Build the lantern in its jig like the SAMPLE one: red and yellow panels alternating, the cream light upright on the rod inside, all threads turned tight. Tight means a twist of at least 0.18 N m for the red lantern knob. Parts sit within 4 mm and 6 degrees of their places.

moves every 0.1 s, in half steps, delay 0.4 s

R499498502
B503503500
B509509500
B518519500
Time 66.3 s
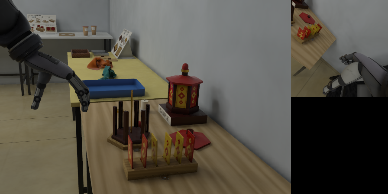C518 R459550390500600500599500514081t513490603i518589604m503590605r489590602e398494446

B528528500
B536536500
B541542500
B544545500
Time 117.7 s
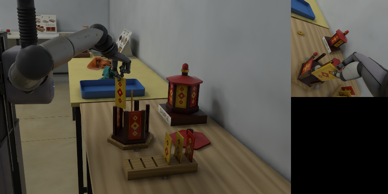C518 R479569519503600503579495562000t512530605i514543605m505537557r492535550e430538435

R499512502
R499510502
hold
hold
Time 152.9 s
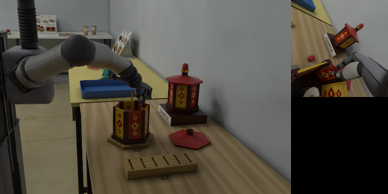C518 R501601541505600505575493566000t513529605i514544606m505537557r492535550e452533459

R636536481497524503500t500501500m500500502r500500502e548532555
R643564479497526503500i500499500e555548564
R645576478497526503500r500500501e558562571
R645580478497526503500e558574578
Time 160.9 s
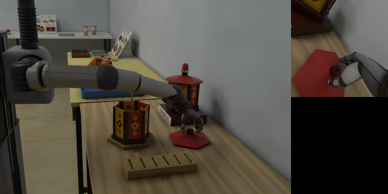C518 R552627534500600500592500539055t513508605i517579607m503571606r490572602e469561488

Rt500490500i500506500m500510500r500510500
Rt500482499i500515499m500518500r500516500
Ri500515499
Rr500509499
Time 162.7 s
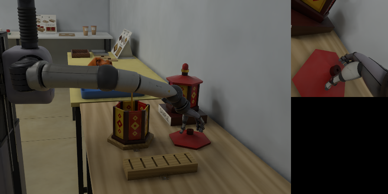C518 R552627534500600500592500539072t513497605i517580605m503583605r489582602e469561488

Rt500504500i500494500m500495500r500495500
Rt500506500i500495500m500495500r500495500
Rt500506500i500495500m500495500r500495500
Rt500505500i500495500m500495500r500495500
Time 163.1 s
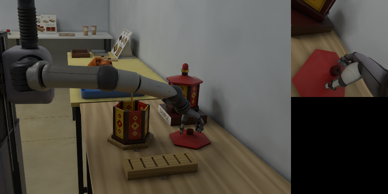C518 R552628534500600500592500539063t513498605i517573605m503576605r490574602e469561489

Rt500505500i500495500m500495500r500495500
Rt500506500i500495500m500495500r500495500
Ri500495500m500495500r500495500
Rt500505500i500495500m500495500r500495500
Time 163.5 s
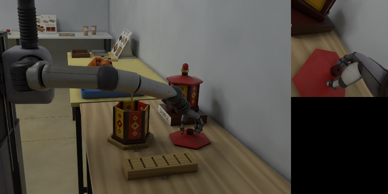C518 R552628534500600500592500539053t513503604i517567605m503571605r490569602e469562489

Rt500505500i500496500m500495500r500496500
Rt500505500i500495500m500495500r500496500
Rt500505500i501500500m500495500r500496500
Rt500505500i500501500m500495500r500496500
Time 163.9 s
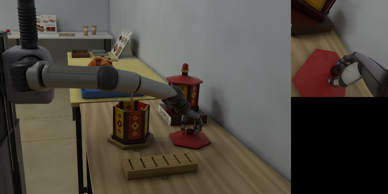C518 R552628534500600500592500539040t513510604i517560605m503564605r490562602e469562489

Rt500505500m500495500r500496500
Rt500505500m500495500r500496500
Rt500501500i500499500m501500500r500496500
Rt500505499i500497499m500500499
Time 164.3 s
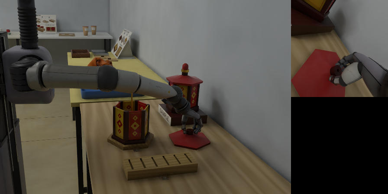C518 R552628534500600500592500539030t513515604i517556605m503559605r490558602e469562489

Rt500509498i500494499m500498499
Rt501510498m500497499
Rt500508498m500496499r500499500
hold
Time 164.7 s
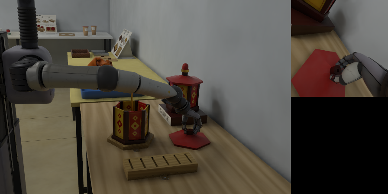C518 R552628534500600500592500539026t513518605i517558605m503555606r490552602e469562488

hold
R497468501
R497436501e497472484
R493394502
R487366501500502500500
R476348502500504500500
R466342500499506502500t501509499i500494499
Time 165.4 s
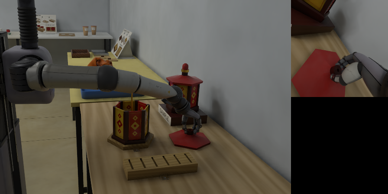C518 R552628534500600500592500539023t513520604i518556605m503555605r490550602e469561488

R449344500499510502500t501511498i500493498m500496499
R434350499499512502500e460406459
R413360497500516500500t501512498i499492498m501495499r500499500e450406451
R395374494500520500500e441408446
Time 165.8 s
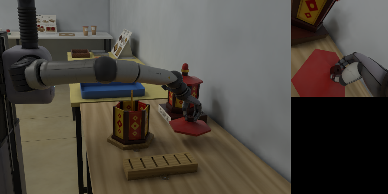C518 R551610534501600500592500538023t513520604i518556605m503555605r490550602e468551484

R376392494500524500500e431410444
R361412494500528500500e426416446
R350430494500530500500e423424449
R344442494499532502500e421432455
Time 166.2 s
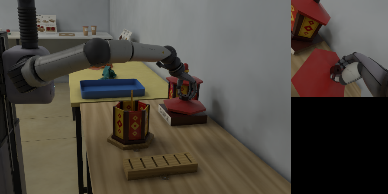C518 R542587534500600500594500533022t513520604i518556605m503555605r490550602e462536478

R343450492499532502500e421440461
R346458493499532502500e425448467
R362480492497528501500e437460474
R384506495499524502500
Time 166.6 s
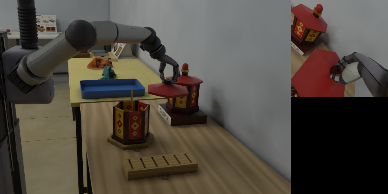C518 R523572533501600500598499520022t513520605i517556605m504554606r490549602e451523470

R422530496
R458542499
R482536502
hold
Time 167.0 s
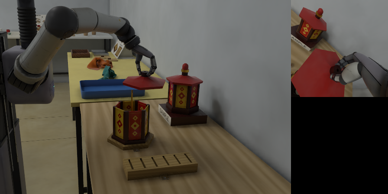C518 R502565531501600500600499505022t513520605i517556605m504554606r490549602e439514464

hold
hold
hold
hold
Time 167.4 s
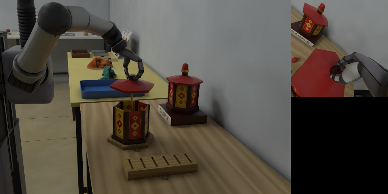C518 R490570530500600500600500497022t513520605i517556605m504554606r490549602e436512462

R497500501498500499500
R497504501496500499500
R497508501
R497512501496500499500
R499512502
R499512502
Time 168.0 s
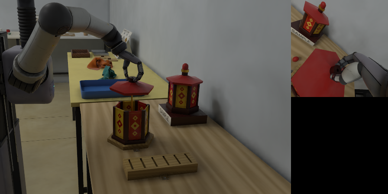C518 R490572530500600500600500497022t513520605i517556605m504554606r490549602e437512463

R499512502
R499514502
hold
R499506502
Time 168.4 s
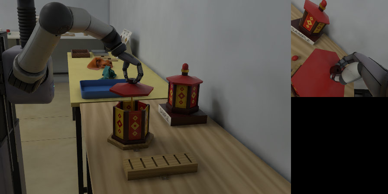C518 R489573530500600498600500497022t513520605i517556605m504554606r490549602e437512463

hold
hold
hold
R497514503
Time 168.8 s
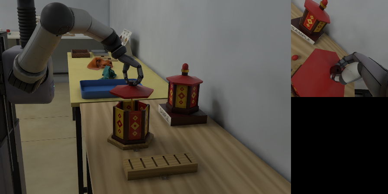C518 R490575530500600498600500497022t513520605i517556605m504554606r490549602e437512464

R497532503
R497546503e517512506
R499552502e521514506
R499550502e521514508
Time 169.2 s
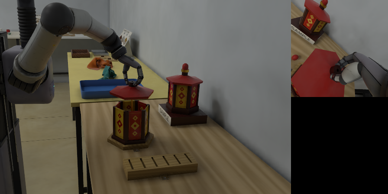C518 R490576530500600498600500497022t513520605i517556605m504554606r490549602e438512464

R499546502i500493498m500495498e518510509
R497532501501500498500e512508507
hold
R497506501
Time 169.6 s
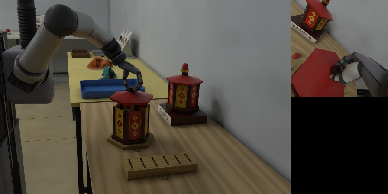C518 R489583530500600498600499497022t513520605i517556605m504554606r490549602e440514465

hold
hold
hold
R501500503
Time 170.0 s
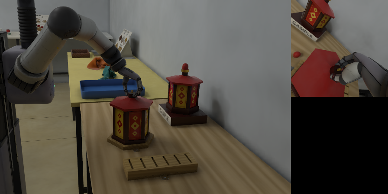C518 R489588530501600498600499497022t513520605i518555605m503554606r490549602e442515466

R502504501
R502508501500502500500
R499510502
R499510502
R499510502
hold
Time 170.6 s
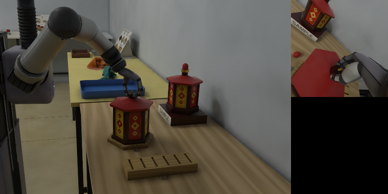C518 R490589530501600498600499497022t513520605i518555605m503554606r490549602e442515466

hold
hold
hold
Rt500506499i500497499m500497499
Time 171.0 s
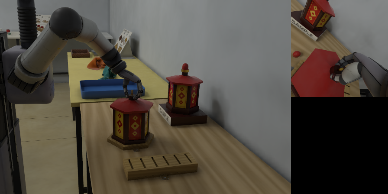C518 R490590530501600498600499496022t513520605i518555605m503554606r490549602e443515466

Rt500499500i500499500m500499500
R499496502t500498500i500502500m500502500r500502500
R499494502t500497500i500503500m500503500r500503500
R497484503t500497500i500504500m500504500r500505500
R497472503t500494500i500507500m500509500r500512500
R496448509500496500500t500493500i500509500m500511500r500512500
R493434523499492502500t500500499i500502500m500503500r500508500
R484460560499476502500t500497500i500505500m500505500r500509500e502490522
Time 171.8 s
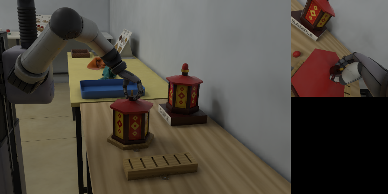C518 R490590530501600498600499496027t513518605i518557605m503556606r490550602e443515467

R474502603499460502500t500499500i500502500m500502500r500506500e526498555
R466546635499448502500t500496500i500505500m500505500r500506500e548508582
R464570651502442501500t500498500i500502500m500502500e558516601
R461580654502440501500t500498500i500503500m500502500r500502500e559526608
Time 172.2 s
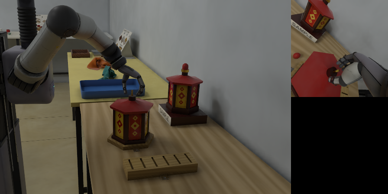C518 R490584531501600498600499497041t513512605i518565606m503565606r490562602e441514466

R458584655502440501500t500498500m500502500r500502500e559538614
R458586655502440501500
R458588655502438501500t500498500i500502500m500502500r500502500
R460588656504438501500
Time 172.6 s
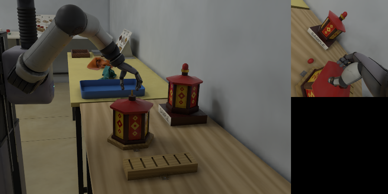C518 R486586545501600498599500516045t513511605i518568606m503568606r490569602e446514476

R458588655504438501500t500498500m500502500r500502500e534576618
R458586655504440501500e525586619
R460588652502440501500i500501500e516592615
R464590634502446501500e509594606
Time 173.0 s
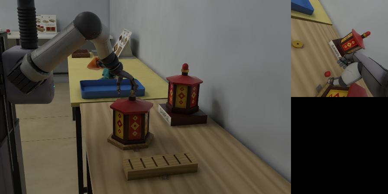C518 R480600572501600498587500550049t513508605i518570606m503570606r490571602e454520495

R471592611502456501500t500499500e502592591
R480586576503470499500e499576566
R488574543e498560544
R495550519503492499500e499538525
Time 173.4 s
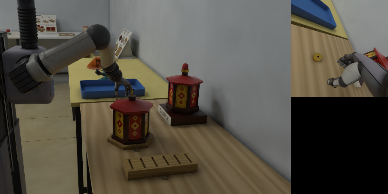C518 R474614596500600499566501575053t513507605i518572606m503572606r490573602e459532513

Re500520511
hold
hold
hold
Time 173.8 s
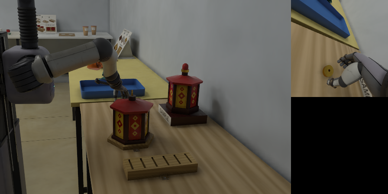C518 R470627610500600499550501587054t513506605i518572606m503572606r490573602e459544525

hold
hold
hold
R501500498
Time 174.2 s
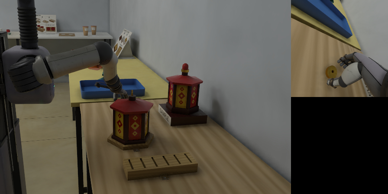C518 R470631611500600500549500587054t513506605i518572606m503572606r490573602e459547527

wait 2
R498512499e508522495
R498522499t500503500i500497500m500496500r500495500e512534490
R500528500t500504500i500496500m500495500e513542494
R500526500m500495500r500495500
R500518500t500504500i500496500m500494500r500495500
R498512499t500504500i500495500m500494500r500495500
Ri500495500m500494500r500495500
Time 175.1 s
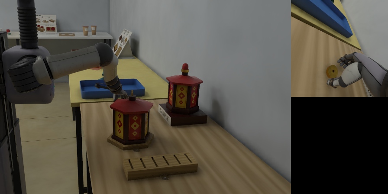C518 R470632611500600500549500587054t513506605i518572606m503572606r490573602e460549526

Rt500504500i500495500m500494500r500495500
Rt500504500i500494500m500494500r500495500
Rt500504500i500494500m500494500r500495500
R500500500t500500499i500494500r500495500
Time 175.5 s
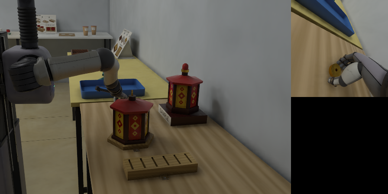C518 R470636611500600500549500587042t513511605i518567606m503564606r490565602e461553526

Rt500504499i499498499m500498499r500494500
Rt500509499i499497499
Rt501515498i499496499m500498499
R498494499t501513498i500495499m500497499
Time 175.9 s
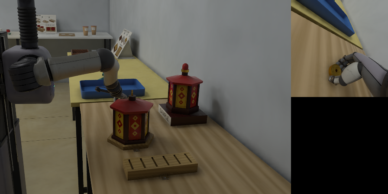C518 R470636611500600500549500587033t513514605i518561606m503558606r490559602e461553526

R499470497t500511498i500494499m500496499r500498500
R501440492t500509499
R507410464r500499500
R516394431t500508499
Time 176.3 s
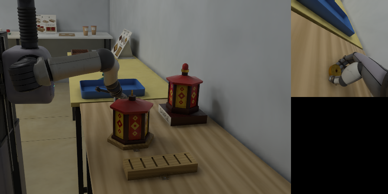C518 R470636611500600500549500587031t513515605i517560605m503558606r490554602e461553526

R523390400t500506499i500496499e512414389
R528394380t500507499e507418370
R530398370e498428358
R530400366t500509499i500495499e487436354
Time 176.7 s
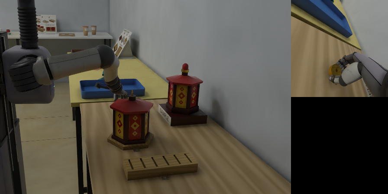C518 R470630609500600500549500587031t513515605i518560606m503558606r490552602e461548523

R530402364e478448350
R530402364e469460349
R530402364e463476349
R530404364e455490353
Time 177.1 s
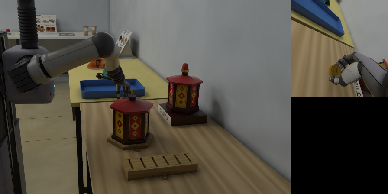C518 R474615595500600500549500587031t513515605i518559605m503558606r490552602e462535505

R530404366e450504357
R531404366e444514365
R531404366e442522377
R531408368e442528393
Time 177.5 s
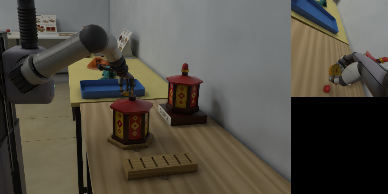C518 R480598572500600500549500587031t513515605i518559605m503558606r490552602e459528482

R528430376
R524458391
R518496425
R509524459
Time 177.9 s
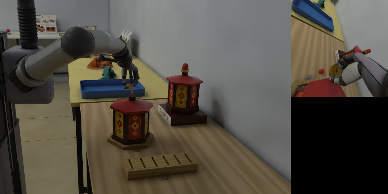C518 R485583551500600500549499587031t513515605i518559605m503558606r490552602e451529460

R504530484
hold
hold
hold
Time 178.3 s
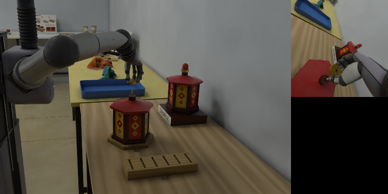C518 R489575534500600500549499587031t513515605i518559605m503558606r490552602e443534448

hold
hold
hold
hold
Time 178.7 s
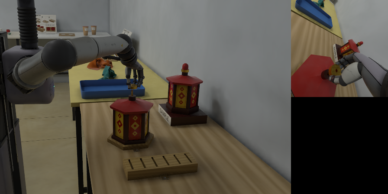C518 R490579531500600500549500587031t513515605i518559605m503558606r490552602e443535446

R499498504
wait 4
R499502502
R498506499
R496510499
R496512499
R497512501t499508499m501496499
R499512502
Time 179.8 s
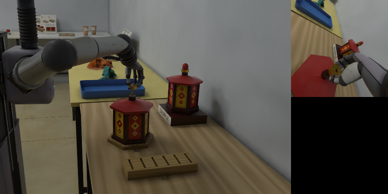C518 R490579531500600500549500587031t513515605i518559605m503558606r490552602e443535446

R499514502
R499514502
R497514501
R497514501
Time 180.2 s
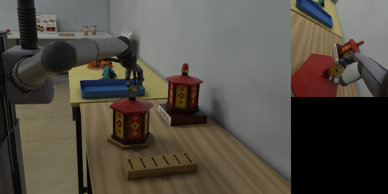C518 R490581531500600500549500587031t513515605i518559605m503558606r490552602e443536446

R499514502
R499514502
R499514502
R499514502
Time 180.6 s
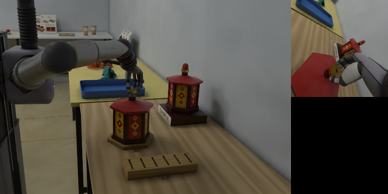C518 R490583531500600500549500587031t512515605i518559605m503558606r490552602e443537446

R499512502
hold
Rt501509499
hold
